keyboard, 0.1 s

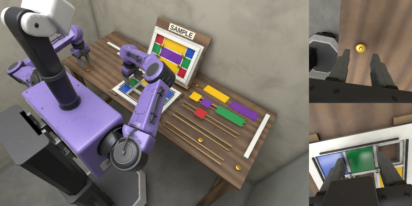R -134 777 789, -4 99 10, 64 -5 77, 65. L -434 754 910, 0 100 0, 63 0 77, 41. Base. Camera 819, 0 79 62, 100 0 0

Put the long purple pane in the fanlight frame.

R> d17 r5 s10
